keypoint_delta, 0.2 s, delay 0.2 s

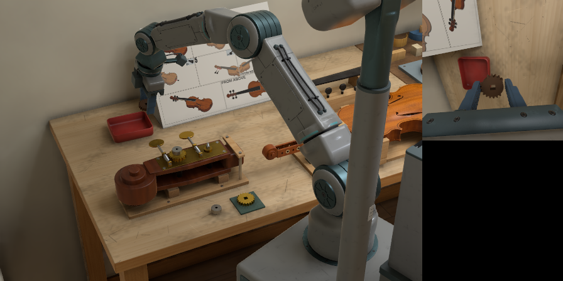R -207 1034 1659, -14 97 17, 39 22 -89, 44. Base. Camera 1173, -2 57 82, 100 3 0

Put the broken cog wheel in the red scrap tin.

R449550553491492505481497525 B500500500
